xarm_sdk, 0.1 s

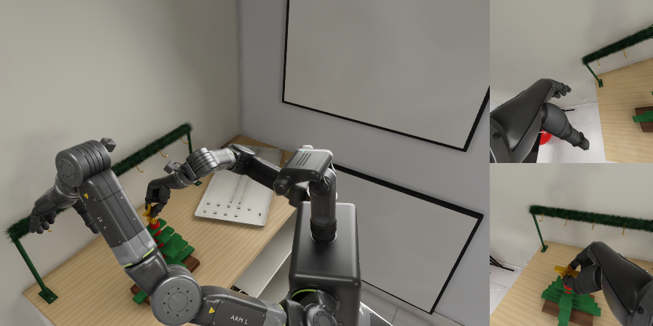R 535 -26 316, 24 52 -82, 91 -41 0, 0, tips 17 36 124, 17 56 126, 6 45 63, -10 43 56, -21 42 51. L 594 203 478, 0 0 -100, -100 0 0, 96, tips 15 12 123, 21 -106 124, 4 -106 125, -13 -107 122, -28 -104 102. Base. Camera 90 654 1031, 18 -79 -58, -98 -21 -2
right.set_servo_cartesian([535.3, -25.8, 315.7, 179.8, -35.2, 65.9])
right.set_gripper_position(0)
right.move_thumb(17.4, 36.1, 124.3)
right.move_index(17.3, 56.5, 126.0)
right.move_middle(6.4, 44.6, 62.5)
right.move_ring(-10.0, 43.2, 56.2)
right.move_little(-21.5, 41.9, 51.4)
left.set_servo_cartesian([594.3, 203.3, 477.7, 179.7, 0.1, -89.9])
left.set_gripper_position(850)
left.move_thumb(15.1, 12.0, 123.1)
left.move_index(21.1, -105.6, 124.2)
left.move_middle(4.0, -106.2, 125.3)
left.move_ring(-12.5, -106.9, 121.5)
left.move_little(-28.1, -104.4, 102.2)
base.move(0.0, 0.0, 0.0)

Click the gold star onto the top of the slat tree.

right.set_servo_cartesian([536.2, -24.1, 318.2, 180.1, -34.7, 65.6])
right.move_thumb(18.8, 62.5, 112.7)
right.move_index(20.9, 28.8, 112.8)
right.move_middle(6.4, 44.6, 62.4)
right.move_ring(-10.2, 42.9, 55.8)
right.move_little(-21.0, 41.9, 51.7)
left.set_servo_cartesian([594.8, 202.9, 478.1, 179.8, 0.1, -89.9])
base.move(-0.1, -0.1, 0.0)
